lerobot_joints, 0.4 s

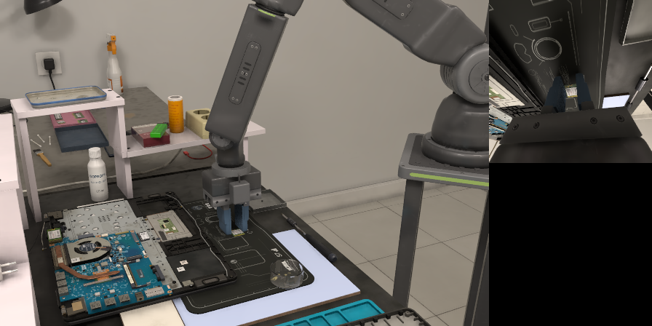R joints -20 50 109 10 22 -124, 378 99 16, -5 5 -100, -71 -70 0, 21. Camera 42 901 477, 34 -87 -36, -93 -36 0
{"j1.pos": -20.1, "j2.pos": 50.4, "j3.pos": 109.4, "j4.pos": 9.9, "j5.pos": 22.0, "j6.pos": -123.9, "grip.pos": 22}

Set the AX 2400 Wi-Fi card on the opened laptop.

{"j1.pos": -21.0, "j2.pos": 45.1, "j3.pos": 110.7, "j4.pos": 8.0, "j5.pos": 25.8, "j6.pos": -121.0, "grip.pos": 0}
